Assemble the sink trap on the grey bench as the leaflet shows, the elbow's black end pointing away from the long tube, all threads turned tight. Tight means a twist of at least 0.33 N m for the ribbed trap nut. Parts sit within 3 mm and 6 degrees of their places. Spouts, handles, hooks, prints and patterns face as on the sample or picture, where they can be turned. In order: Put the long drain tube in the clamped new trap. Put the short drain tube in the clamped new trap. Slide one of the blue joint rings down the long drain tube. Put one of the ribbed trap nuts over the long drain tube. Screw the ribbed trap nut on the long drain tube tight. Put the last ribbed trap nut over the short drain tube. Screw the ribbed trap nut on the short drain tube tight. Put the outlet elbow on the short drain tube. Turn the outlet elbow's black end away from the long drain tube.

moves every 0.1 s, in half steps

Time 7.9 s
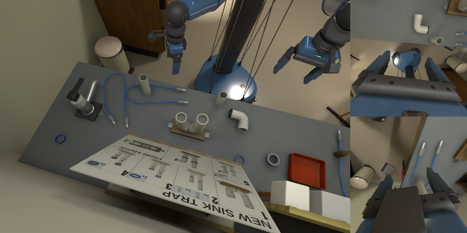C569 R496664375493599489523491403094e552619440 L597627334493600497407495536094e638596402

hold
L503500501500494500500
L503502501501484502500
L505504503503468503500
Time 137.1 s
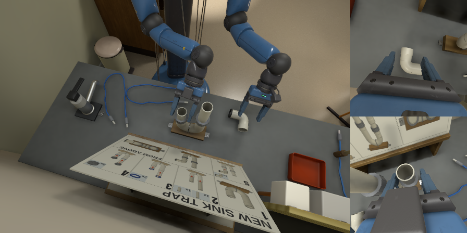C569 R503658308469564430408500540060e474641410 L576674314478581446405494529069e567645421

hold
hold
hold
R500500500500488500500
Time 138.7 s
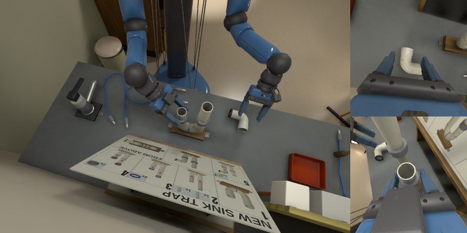C569 R506659309570564468458500409060e457643407 L577674314478581446405494529069e567645421

R502498508500424500500
R502498506500424500500
R502500506500424500500
R500500506500426500500
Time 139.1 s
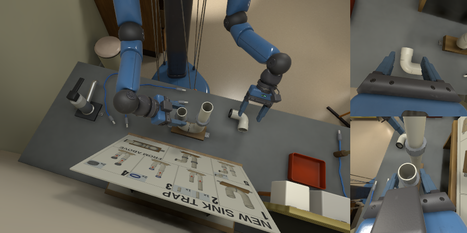C569 R507658310577563511515500401060e456632386 L577674314478581446405494529069e567645421

R497500505500432500483
R497498505500448500500
R499500504499466503500
R499500504499484503500
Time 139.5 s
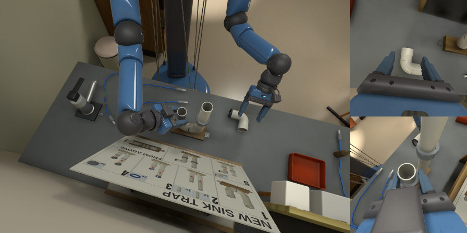C569 R506658311569563536547499412050e459617369 L577674314478581446405494529069e567645421

R500500506
R499502504501512502500
R501502504501526502492
R501502502500546500500
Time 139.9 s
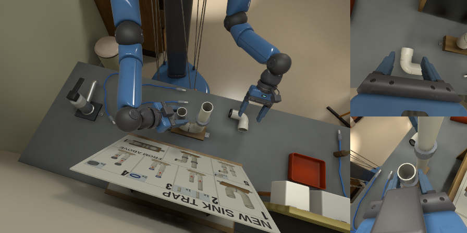C569 R506658310572564528536499407049e458620372 L577674314478581446405494529069e567645421

R503502501500564500500
R502502499500574500500
R500502500500576500500
R499502498502576499500
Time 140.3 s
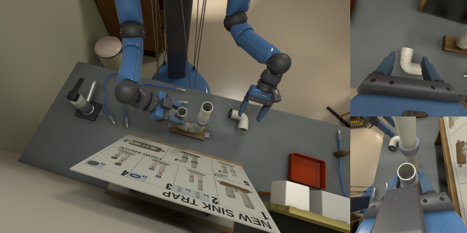C569 R506658309576564486482499402049e456636393 L577674314478581446405494529069e567645421

R499502498500576500500
R499502498500576500500
R497502499500576500500
R497502499500576500500
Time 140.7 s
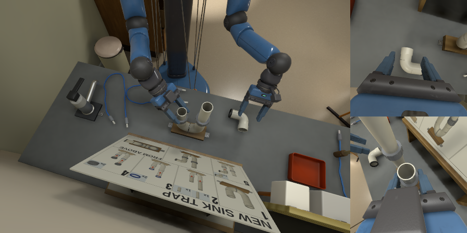C569 R506658309556564447432499427049e458644412 L577674315478581446405494529069e567645421

R496502499499576498500
R495502497499576498500
R496502499500576500500
R496502499500576500500
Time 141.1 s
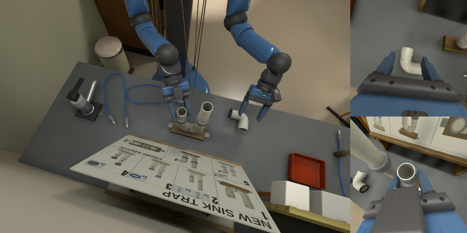C569 R505658308517564425403499477049e461646420 L577674315478581446405494529069e567645421

R494502500499574498500
R494502500499572498500
R494502500499570498500
R494502502499554498500
